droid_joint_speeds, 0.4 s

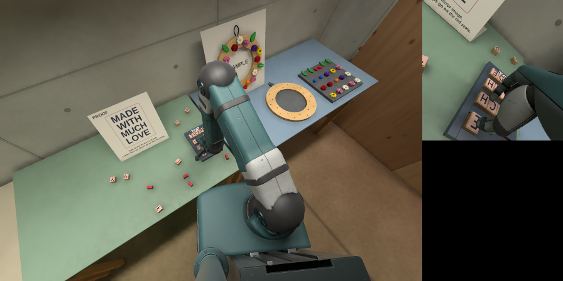R joints -23 61 125 -42 0, 448 182 64, -1 0 -100, 92 39 -1, 22, tips 15 22 124, 15 73 125, 7 44 74. Torso joints 831. Base. Camera 5 167 945, 48 -4 -87, -8 -100 0

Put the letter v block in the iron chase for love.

[0.11, 0.13, -0.68, 0.49, 0.91, 0.78, 0.000, 0.000, 0.000, 0.000, 0.000, 0.000, 0.000, 0.000, 0.000, 0.000, 0.000, 0.000, 0.000]
